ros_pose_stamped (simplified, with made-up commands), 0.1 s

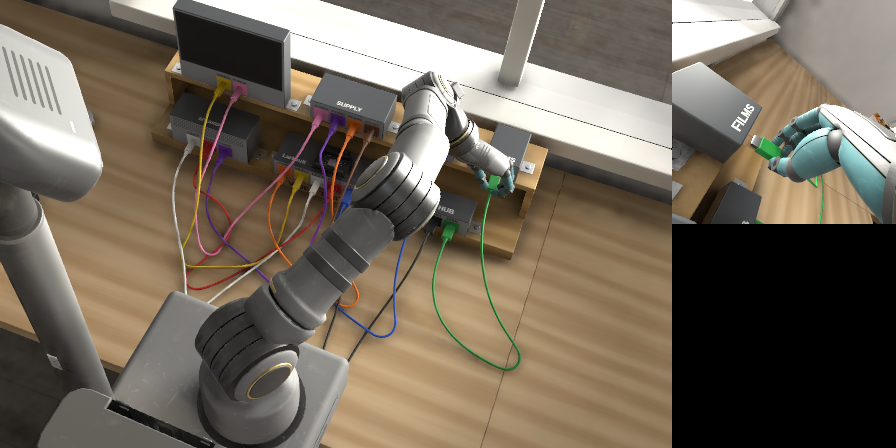R 565 -188 923, 9 -11 -99, -12 -99 9, 9, tips 11 31 104, 20 53 105, 5 50 104. Base. Camera -395 -268 2160, 53 19 -83, 39 -92 4
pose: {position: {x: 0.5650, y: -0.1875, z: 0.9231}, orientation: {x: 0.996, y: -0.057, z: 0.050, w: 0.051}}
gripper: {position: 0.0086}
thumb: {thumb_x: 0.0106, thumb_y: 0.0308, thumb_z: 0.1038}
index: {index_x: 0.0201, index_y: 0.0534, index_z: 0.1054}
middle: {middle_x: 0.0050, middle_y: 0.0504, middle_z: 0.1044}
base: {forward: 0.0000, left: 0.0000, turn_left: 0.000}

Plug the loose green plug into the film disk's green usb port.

pose: {position: {x: 0.5617, y: -0.1878, z: 0.9225}, orientation: {x: 0.996, y: -0.055, z: 0.051, w: 0.048}}
gripper: {position: 0.0000}
thumb: {thumb_x: 0.0152, thumb_y: 0.0504, thumb_z: 0.0959}
index: {index_x: 0.0182, index_y: 0.0414, index_z: 0.1013}
middle: {middle_x: 0.0051, middle_y: 0.0423, middle_z: 0.1003}
base: {forward: -0.0002, left: 0.0000, turn_left: 0.000}
